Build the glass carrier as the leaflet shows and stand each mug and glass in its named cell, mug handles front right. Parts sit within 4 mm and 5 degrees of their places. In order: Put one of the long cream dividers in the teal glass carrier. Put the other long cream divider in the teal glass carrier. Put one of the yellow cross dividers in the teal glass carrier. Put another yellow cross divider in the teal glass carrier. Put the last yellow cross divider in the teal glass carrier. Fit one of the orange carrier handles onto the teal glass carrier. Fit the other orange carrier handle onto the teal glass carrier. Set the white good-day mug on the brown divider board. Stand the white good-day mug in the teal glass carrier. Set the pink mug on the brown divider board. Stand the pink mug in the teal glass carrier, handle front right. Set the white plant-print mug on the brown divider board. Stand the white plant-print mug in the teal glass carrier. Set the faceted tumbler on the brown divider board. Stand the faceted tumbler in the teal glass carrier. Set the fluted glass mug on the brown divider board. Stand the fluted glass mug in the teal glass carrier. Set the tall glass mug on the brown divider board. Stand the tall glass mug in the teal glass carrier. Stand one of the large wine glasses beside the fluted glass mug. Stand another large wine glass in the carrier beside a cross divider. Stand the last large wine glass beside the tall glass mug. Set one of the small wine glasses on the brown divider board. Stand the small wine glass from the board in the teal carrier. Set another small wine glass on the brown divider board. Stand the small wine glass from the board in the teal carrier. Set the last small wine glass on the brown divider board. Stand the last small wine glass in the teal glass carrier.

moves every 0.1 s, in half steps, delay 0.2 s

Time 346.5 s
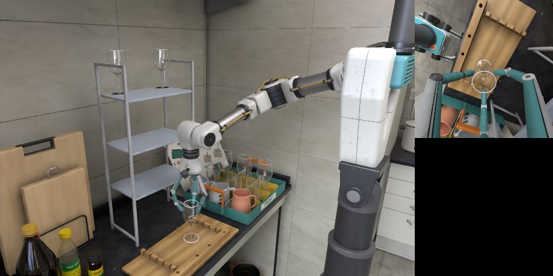C518 R489647502499600500424500565053t500468699i529517699m471517699e568546540

R501478496
R501456498
R508422506e508456527
R519402520500502500500e518440541
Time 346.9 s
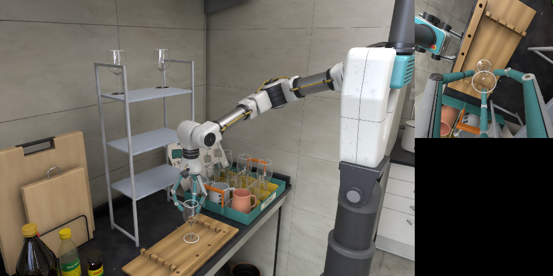C518 R489645502499600500424500565053t500468699i529516699m472517700e568545541

R543404543
R563420567500504498500
R579436584500504498500
R583442591500504498500
